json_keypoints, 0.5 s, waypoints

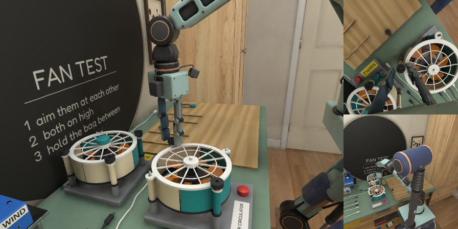R 539 215 158, 0 0 -100, -90 44 0, 39. Base. Camera 321 748 442, 35 -87 -36, -94 -35 -6
{"arm": {"points": [538.9, 215.2, 278.3, 565.5, 202.0, 158.3, 512.1, 228.2, 158.3]}, "base": [0.0, 0.0, 0.000]}

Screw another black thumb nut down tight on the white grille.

{"arm": {"points": [538.0, 214.9, 278.9, 561.0, 233.8, 158.9, 515.5, 195.4, 158.9]}}
